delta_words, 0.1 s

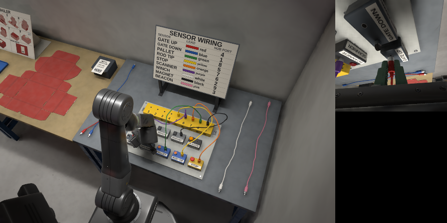R -248 1222 643, -44 80 41, -68 0 -73, 13. Base. Camera 2116, -5 84 54, 100 6 0

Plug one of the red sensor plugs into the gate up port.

R down 9 near 1 tipaway 0 close 13 B500500500
